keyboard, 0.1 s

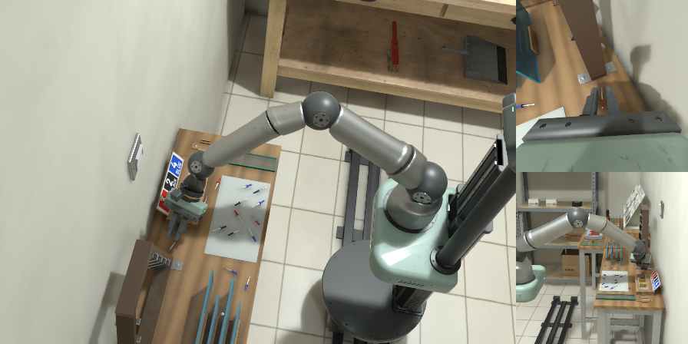R -144 1608 753, -33 71 -62, -88 0 47, 15. Camera 1659, 5 86 52, 100 -6 0

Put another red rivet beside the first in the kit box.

> a1 f4 s2
